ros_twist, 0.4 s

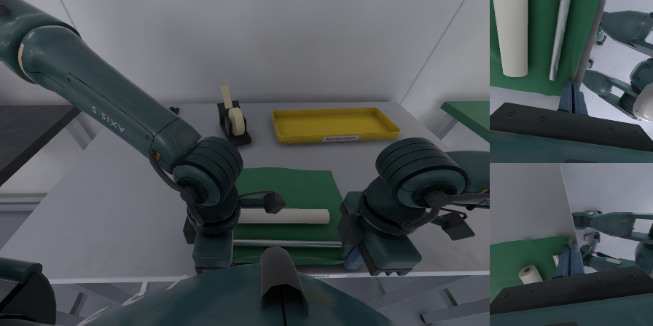R 258 -158 20, -10 -1 -99, -98 -15 10, 2. L 227 69 20, -11 -1 -99, -98 -14 11, 2. Base. Head 8 45. Camera 109 11 389, 70 10 -71, 14 -99 0

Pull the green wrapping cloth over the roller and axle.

right_twist: {linear: {x: 0.060, y: 0.008, z: 0.106}, angular: {x: -0.05, y: 0.29, z: 0.00}}
right_gripper: {position: 0.000}
left_twist: {linear: {x: 0.059, y: 0.008, z: 0.105}, angular: {x: -0.05, y: 0.31, z: 0.00}}
left_gripper: {position: 0.000}
cmd_vel: {linear: {x: 0.000, y: 0.000}, angular: {z: 0.000}}
head: {pan: 0.00, tilt: 0.00}
